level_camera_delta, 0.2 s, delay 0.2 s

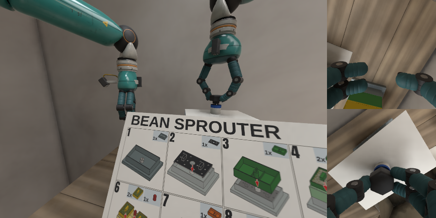R 151 24 311, 0 100 0, 73 0 -69, 23, tips 0 -20 145, 12 19 146, -12 20 146. L -110 102 350, 0 100 0, -9 0 100, 33, tips 0 26 129, 12 -24 131, -12 -24 131. Base. Camera 314, 0 20 98, 100 0 0

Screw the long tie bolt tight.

R500500498500574500485t500524489i500483493m500480493 L500500499500500500501t500500500i500500500m500500500 B500500500
